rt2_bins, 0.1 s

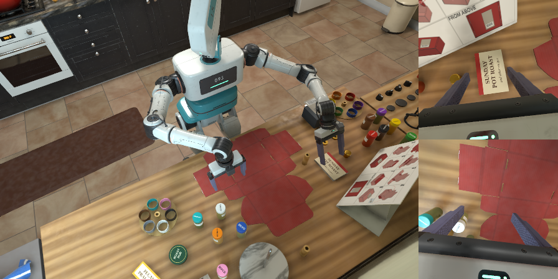R 563 -184 135, 0 9 -100, 1 100 9, 128. L 663 326 57, 50 -1 -87, -1 -100 0, 102. Base. Camera 1053 -449 1166, -56 22 -80, 46 89 -7

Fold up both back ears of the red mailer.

0 128 128 128 128 128 128 0 126 130 138 132 132 106 132 128 128 128
